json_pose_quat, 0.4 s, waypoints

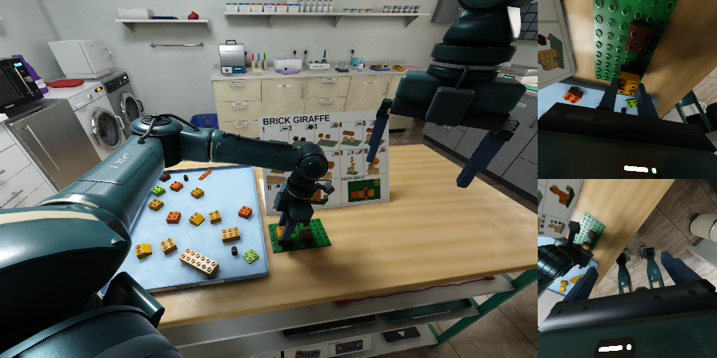R 444 6 315, 0 0 -100, 0 -100 0, 110. L 428 209 52, -16 17 -97, -75 -67 1, 31. Base. Camera 103 47 483, 68 43 -59, 54 -84 0
{"right": {"position": [0.444, 0.006, 0.315], "rotation": [0.000, 1.000, 0.000, 0.000], "gripper": 0.110}, "left": {"position": [0.428, 0.209, 0.052], "rotation": [0.045, -0.906, 0.406, 0.110], "gripper": 0.031}, "base": [0.000, 0.000, 0.000]}

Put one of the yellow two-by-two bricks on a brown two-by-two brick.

{"left": {"position": [0.428, 0.209, 0.051], "rotation": [0.045, -0.906, 0.406, 0.111], "gripper": 0.043}}
